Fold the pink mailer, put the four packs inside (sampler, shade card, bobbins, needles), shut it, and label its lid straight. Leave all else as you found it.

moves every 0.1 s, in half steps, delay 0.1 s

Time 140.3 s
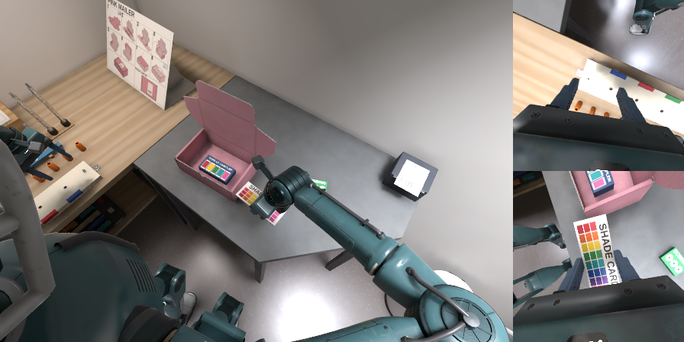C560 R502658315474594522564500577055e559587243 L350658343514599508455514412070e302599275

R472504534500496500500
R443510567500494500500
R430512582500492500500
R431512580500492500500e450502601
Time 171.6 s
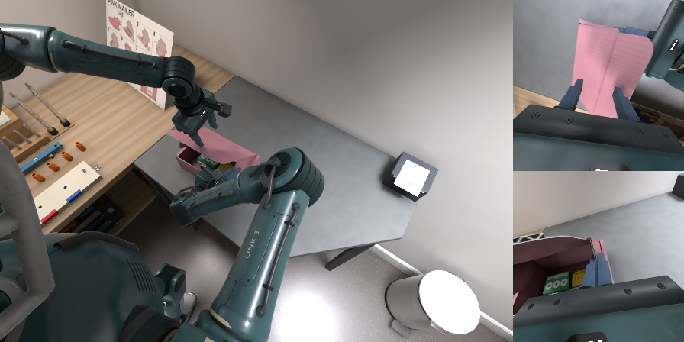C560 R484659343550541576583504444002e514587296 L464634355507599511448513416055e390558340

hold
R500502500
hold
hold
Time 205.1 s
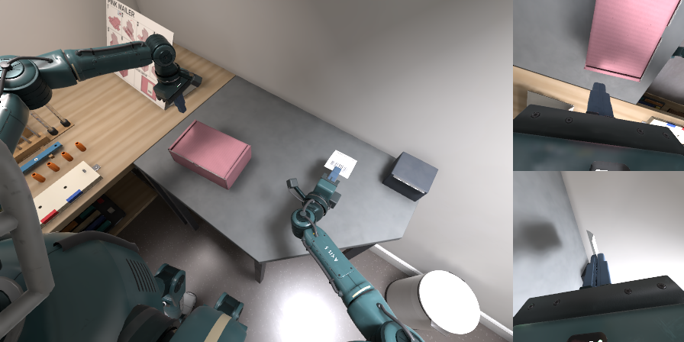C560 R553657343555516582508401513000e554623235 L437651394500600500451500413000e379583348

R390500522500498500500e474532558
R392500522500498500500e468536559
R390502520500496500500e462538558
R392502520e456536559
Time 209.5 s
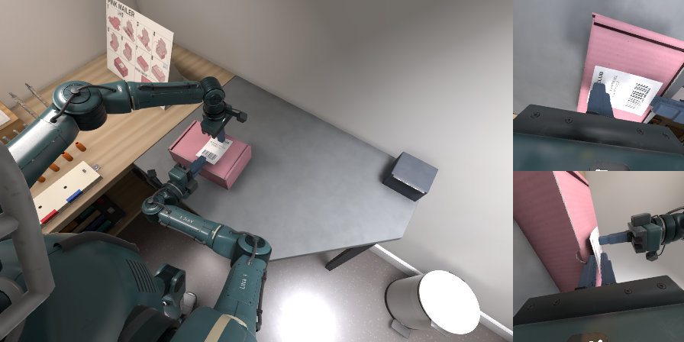C560 R454667355549515586508401513010e496650276 L468671378500600500452500412000e405595345

R485502472
R488506482498500500513
hold
hold
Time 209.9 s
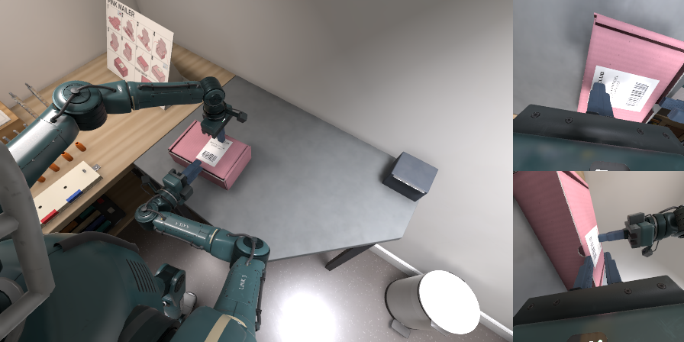C560 R452666351549514586507401512024e495650276 L468671378500600500452500413000e405595345

hold
R497514492496498501513
R497514494
R497520494492500503517
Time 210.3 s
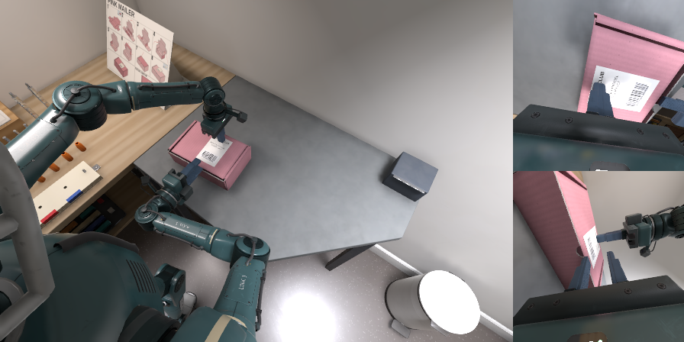C560 R452665351549512587506401510034e496650276 L468671378500600500452500413000e405595345

R497522496492500503500
R498530498491500504518
R500534502
hold
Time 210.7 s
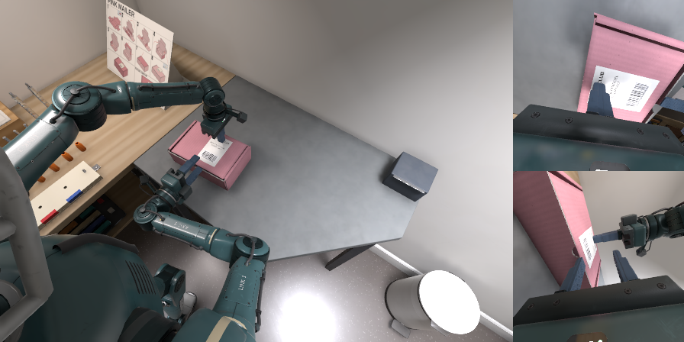C560 R452663351549510586506401508055e495649276 L468671378500600501452500412000e405595345

R502542502
L499504504
hold
hold
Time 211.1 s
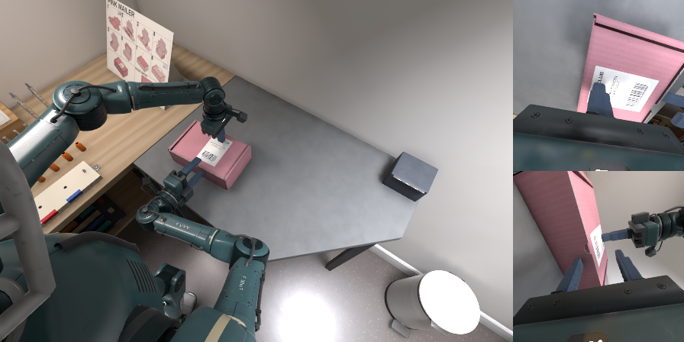C560 R452668351549515586508401513060e495650276 L468671378500600500452500413000e405595345

L498504500
L492506489
L483506477
L480506467
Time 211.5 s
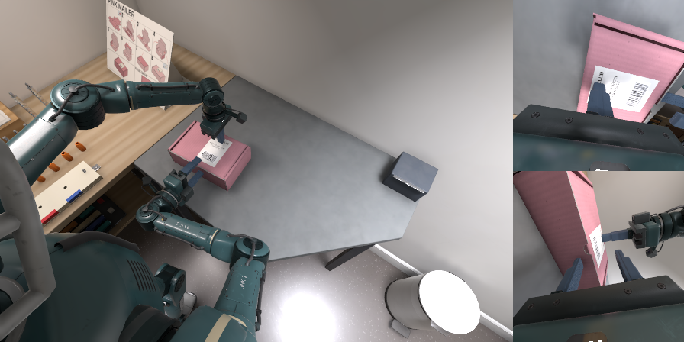C560 R452668351548516586508401514060e495650275 L467671376500600501452501412000e402594346

L479508465
L479508465
L479508465
L479506465
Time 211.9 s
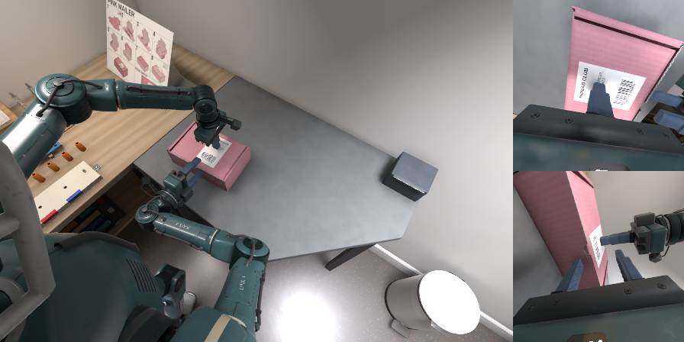C560 R452668351549516586508401514060e495650275 L464671371501600501452502412000e397592347

L479506465
L479508465
L479508465
L479508463
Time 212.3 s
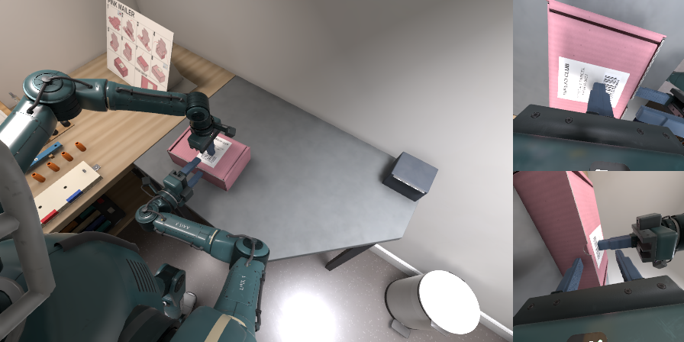C560 R452668351549516586508401514060e495650275 L460671364501600501452501412000e392591348

L482508467
L488506478
hold
hold
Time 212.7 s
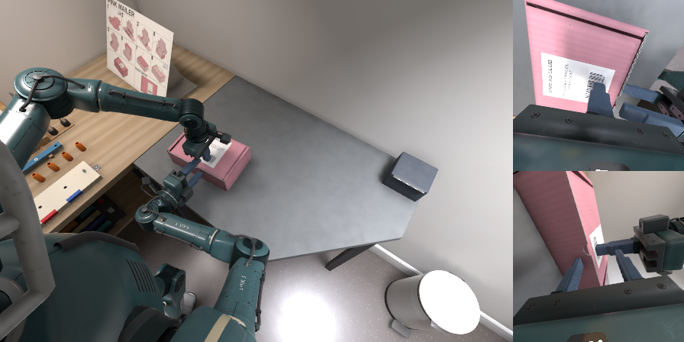C560 R452668351549516586508401514060e495650275 L457671359500600501452501412000e388590348

L497504496
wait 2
R508476476 L490466502
R518454452e533508482 L481432510498500500513
R531448446e542518462 L464424525
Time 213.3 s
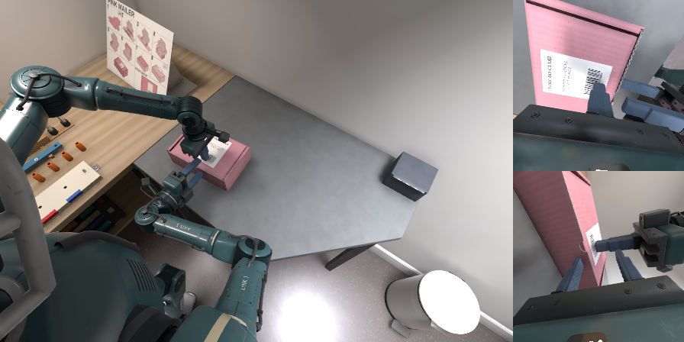C560 R454663347548516586508401514060e499651274 L455665360500600500452500412002e385586348

R544454453e543526447 L442444537498502500523
R554458460e544526441 L427456546
R557458459e543526437 L424458549500500500518
R559456457e539524436 L421458547
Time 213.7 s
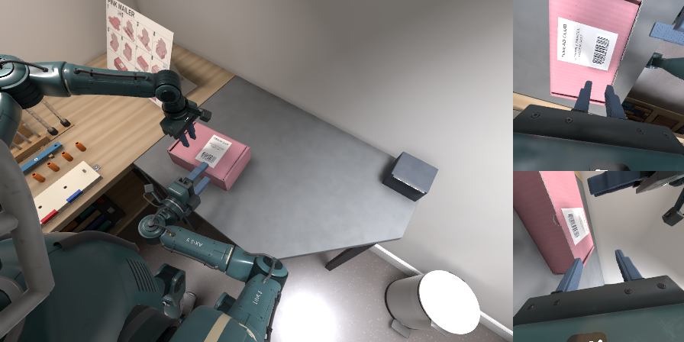C560 R465654337548516586508401514060e508656262 L441654368500600499451500413034e371581348

R554460462e537514446 L422460549500500502516
R534474477e527504471 L422462549
R515490491e514500489 L429466544
R504498497e504502497 L454478529
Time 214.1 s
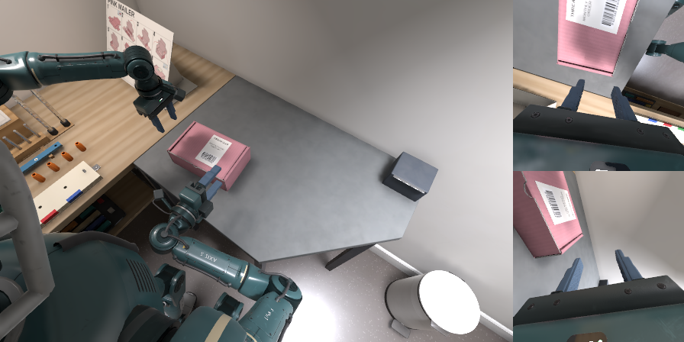C560 R473648332548516586508401514060e513658255 L425646378500600499451499413050e359579345

R502500500500500500500 L480490512
R500500500 L496498503
R500500500
hold
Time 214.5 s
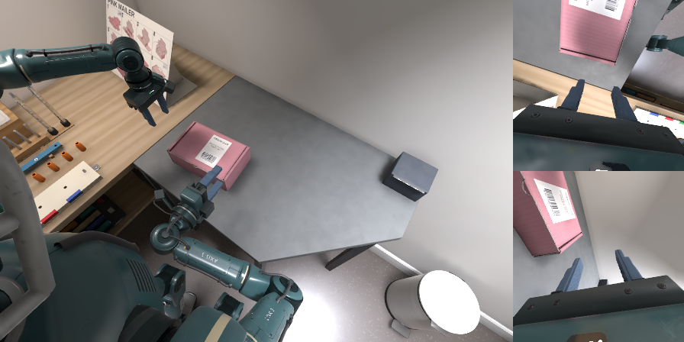C560 R473648331548516586508401514060e513658255 L423644380500600499451499413050e358579344

hold
hold
hold
hold
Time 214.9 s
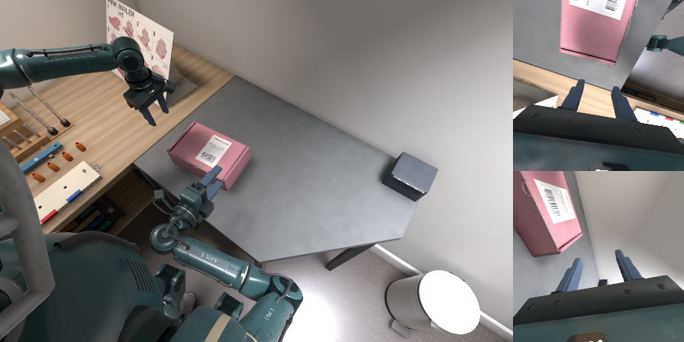C560 R473648331548516586508401514060e513658255 L423644380500600500451499413050e358579344

hold
hold
hold
hold
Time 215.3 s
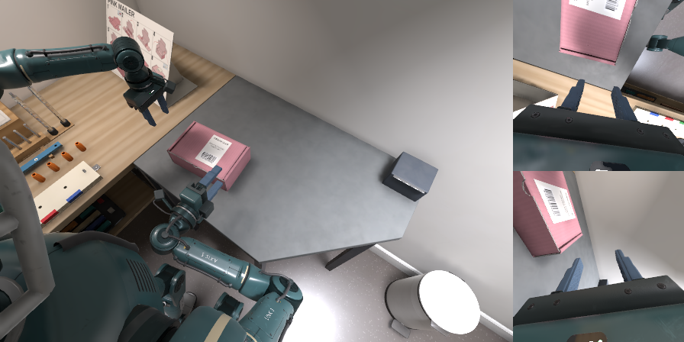C560 R473648331548516586508401514060e513658255 L423644380500600500451499413050e358579344

done
